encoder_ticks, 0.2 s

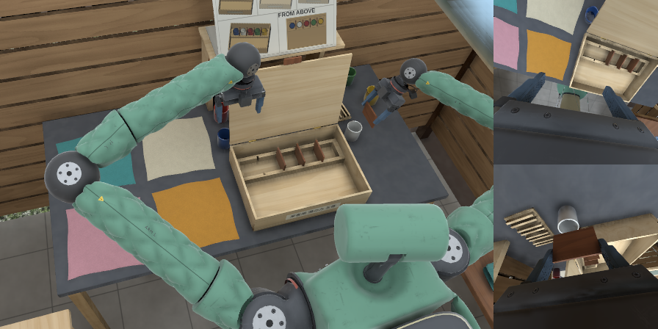R joints 96 78 -97 107 -63 74 -63, 681 -452 162, 1 50 -87, -100 3 0, 82. L joints 116 41 -90 113 -66 97 -106, 634 100 405, 0 0 -100, 0 -100 0, 110. Torso joints 578. Base. Camera -169 453 1450, 50 -25 -83, -35 -93 7
3139,2934,943,3267,1330,2887,1326,82,3364,2511,1022,3339,1302,3153,845,110,578,0,0,2048

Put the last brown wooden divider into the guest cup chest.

3133,2976,954,3352,1312,2869,1380,72,3364,2511,1021,3339,1301,3153,845,110,578,0,0,2048
